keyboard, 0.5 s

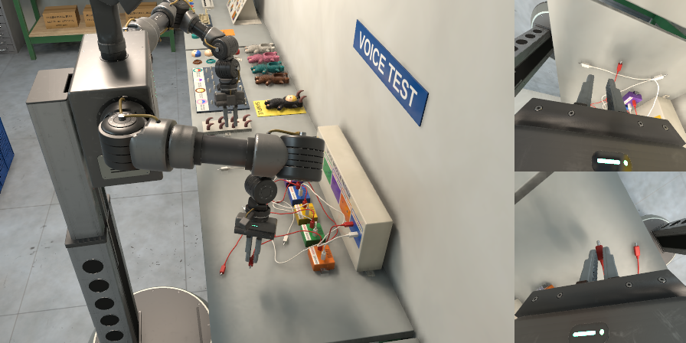R -10 982 895, -11 93 -35, -98 -5 19, 12. L -97 934 1539, 5 94 -34, 97 3 24, 24. Base. Camera 1086, 0 60 80, 100 0 0

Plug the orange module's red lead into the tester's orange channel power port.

R> d74 r60 w70 i18 q46 l6 x11
